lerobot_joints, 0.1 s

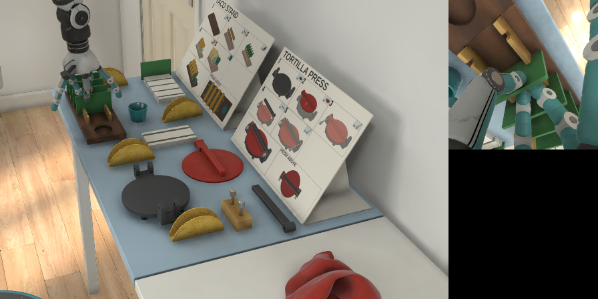R joints -6 34 128 2 13 -66, 465 44 79, 7 2 -100, 35 94 4, 2, tips 0 -8 146, 96 -31 142, 7 8 147, -5 7 148, -90 -29 145. Torso joints 827. Base. Camera -405 -1448 921, 59 62 -51, 73 -68 3
{"j1.pos": -5.7, "j2.pos": 34.2, "j3.pos": 128.4, "j4.pos": 2.5, "j5.pos": 13.3, "j6.pos": -66.4, "grip.pos": 2, "thumb_x.pos": 0.0, "thumb_y.pos": -8.5, "thumb_z.pos": 146.3, "index_x.pos": 96.5, "index_y.pos": -31.3, "index_z.pos": 142.1, "middle_x.pos": 6.6, "middle_y.pos": 7.7, "middle_z.pos": 146.7, "ring_x.pos": -5.4, "ring_y.pos": 7.2, "ring_z.pos": 147.7, "little_x.pos": -89.8, "little_y.pos": -29.1, "little_z.pos": 144.6, "t1.pos": 827.1, "forward.pos": 0.0, "left.pos": 0.0, "turn_left.pos": 0.0}

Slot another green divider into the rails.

{"j1.pos": -5.8, "j2.pos": 33.9, "j3.pos": 128.5, "j4.pos": 2.3, "j5.pos": 13.4, "j6.pos": -66.2, "grip.pos": 2, "thumb_x.pos": 0.0, "thumb_y.pos": -9.0, "thumb_z.pos": 146.0, "index_x.pos": 96.2, "index_y.pos": -31.2, "index_z.pos": 142.3, "middle_x.pos": 6.6, "middle_y.pos": 8.7, "middle_z.pos": 146.7, "ring_x.pos": -5.5, "ring_y.pos": 8.2, "ring_z.pos": 147.7, "little_x.pos": -89.5, "little_y.pos": -28.9, "little_z.pos": 144.7, "t1.pos": 827.0, "forward.pos": 0.0, "left.pos": -0.2, "turn_left.pos": 0.0}
